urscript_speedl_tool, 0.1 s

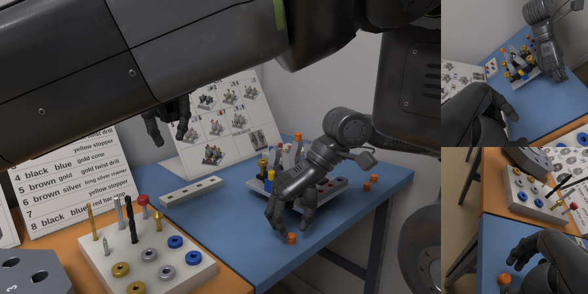R 128 385 545, 0 100 0, -99 0 -17, 26, tips 15 27 125, 24 67 125, 6 68 125, -10 40 66, -22 39 59. L -96 174 523, 0 100 0, -73 0 -68, 14, tips 15 -26 124, 15 -67 126, 6 -43 74, -10 -40 66, -21 -39 59. Base. Camera 425, -2 36 93, 100 4 0

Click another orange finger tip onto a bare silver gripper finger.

speedl(in_tool([-0.003, 0.003, 0.041, 0.00, 0.00, 0.00]), a=5) # right
rq_move(186) # right
set_thumb([0.000, 0.000, 0.000]) # right
set_index([0.000, 0.000, 0.000]) # right
set_middle([0.000, 0.000, 0.000]) # right
set_ring([0.000, 0.000, 0.000]) # right
set_little([0.000, 0.000, 0.000]) # right
speedl(in_tool([0.000, 0.000, 0.000, 0.00, 0.00, 0.00]), a=5) # left
rq_move(219) # left
set_thumb([0.000, 0.000, 0.000]) # left
set_index([0.000, 0.000, 0.000]) # left
set_middle([0.000, 0.000, 0.000]) # left
set_ring([0.000, 0.000, 0.000]) # left
set_little([0.000, 0.000, 0.000]) # left
set_base([0.000, 0.000, 0.00])
